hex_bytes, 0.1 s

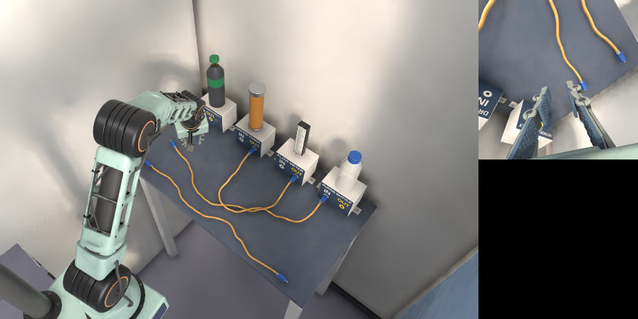R -161 1062 832, -9 94 32, -96 1 -28, 32. Base. Camera 1167, 0 82 58, 100 0 0

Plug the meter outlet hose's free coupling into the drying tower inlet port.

74A8AA87F7C17F8757C57800800800
